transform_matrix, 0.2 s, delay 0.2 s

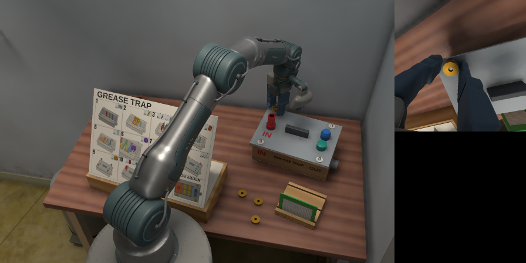R 467 -535 139, 0 0 -100, -94 -35 0, 35. Base. Camera -573 -78 1197, 69 -10 -72, -20 -98 -6
matrix: 0.348 -0.937 0.004 0.467 -0.937 -0.348 -0.004 -0.535 0.005 -0.003 -1.000 0.139; gripper: 0.035
base: 0.000 0.000 0.000

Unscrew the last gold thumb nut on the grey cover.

matrix: -0.459 -0.889 0.006 0.468 -0.889 0.459 0.001 -0.520 -0.004 -0.005 -1.000 0.139
